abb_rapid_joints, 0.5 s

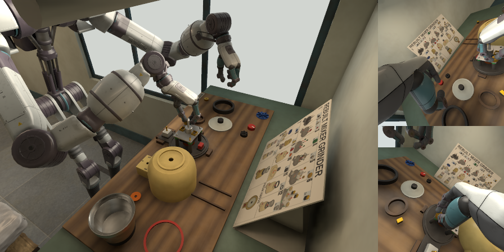R joints 64 18 -58 110 20 -95 55, 663 84 120, 1 0 -100, 99 14 1, 2, tips 19 50 150, 34 69 153, 9 76 154. L joints 53 39 -15 102 54 -87 -5, 739 303 195, 0 0 -100, -87 50 1, 13, tips 24 -35 133, 26 -82 136, 9 -55 92. Torso joints 518. Base. Camera 1026 -508 629, -40 67 -62, 87 50 -2
T_ROB_R: MoveAbsJ [64.2,18.4,-57.8,110.2,20.5,-94.7,55.0], vmax, fine, tool0;
T_ROB_R: g_MoveTo 1.7;
T_ROB_R: Set_thumb [18.7,50.0,150.1];
T_ROB_R: Set_index [33.6,68.7,152.8];
T_ROB_R: Set_middle [8.9,75.5,154.0];
T_ROB_L: MoveAbsJ [53.1,38.7,-15.1,102.2,54.3,-87.3,-5.3], vmax, fine, tool0;
T_ROB_L: g_MoveTo 13.4;
T_ROB_L: Set_thumb [23.9,-34.5,133.3];
T_ROB_L: Set_index [25.6,-82.1,135.6];
T_ROB_L: Set_middle [8.6,-54.6,92.4];
Set_torso [518.2];
Set_base [0.0,0.0,0.0];

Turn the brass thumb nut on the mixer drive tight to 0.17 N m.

T_ROB_R: MoveAbsJ [64.1,18.5,-57.9,110.0,20.7,-94.6,54.7], vmax, fine, tool0;
T_ROB_R: g_MoveTo 37.3;
T_ROB_R: Set_thumb [22.8,23.3,154.2];
T_ROB_R: Set_index [33.2,82.4,154.6];
T_ROB_R: Set_middle [9.2,81.8,154.4];
T_ROB_L: MoveAbsJ [53.2,38.7,-15.0,102.3,54.3,-87.4,-5.2], vmax, fine, tool0;
T_ROB_L: g_MoveTo 13.6;
T_ROB_L: Set_thumb [24.0,-34.2,133.3];
T_ROB_L: Set_index [25.6,-82.7,135.5];
T_ROB_L: Set_middle [8.6,-54.7,92.6];
